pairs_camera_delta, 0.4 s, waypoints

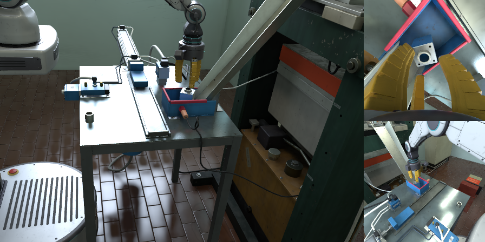R 23 -138 1161, -7 86 50, -97 -19 18, 49. Camera 564, 10 -86 -50

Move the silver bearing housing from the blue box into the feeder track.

position x=+1 y=+22 z=+16 rotation rx=+0.1 ry=-1.9 rz=+0.7 grip=-6
